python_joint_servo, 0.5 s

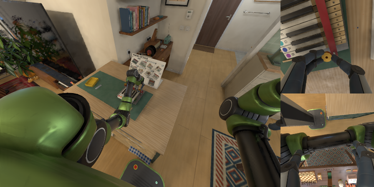R joints -3 76 130 -2 114 1, 271 -207 1447, 0 0 -100, 100 0 0, 126, tips 0 -75 146, 12 74 147, -12 74 147. L joints 19 30 87 24 -84 145, 666 371 992, 0 0 -100, 93 -36 0, 16, tips 0 18 145, 12 -16 146, -12 -15 147. Torso joints 659. Base. Head 30 48. Camera 104 40 1663, 58 33 -75, 50 -87 0
right.servo_j([-0.053, 1.326, 2.272, -0.037, 1.988, 0.026])
right.gripper.move(0.126)
right.move_thumb(0.000, -0.075, 0.146)
right.move_index(0.012, 0.074, 0.147)
right.move_middle(-0.012, 0.074, 0.147)
left.servo_j([0.326, 0.528, 1.513, 0.423, -1.471, 2.533])
left.gripper.move(0.016)
left.move_thumb(0.000, 0.018, 0.145)
left.move_index(0.012, -0.016, 0.146)
left.move_middle(-0.012, -0.015, 0.147)
torso.move(0.659)
base.move(0.000, 0.000, 0.000)
head.move(0.523, 0.838)

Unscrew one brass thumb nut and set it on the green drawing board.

right.servo_j([-0.053, 1.326, 2.271, -0.037, 1.990, 0.026])
left.servo_j([0.524, 0.353, 1.802, 0.561, -1.686, 2.382])
left.gripper.move(0.001)
left.move_thumb(0.000, 0.007, 0.140)
left.move_index(0.012, -0.007, 0.143)
left.move_middle(-0.012, -0.005, 0.143)
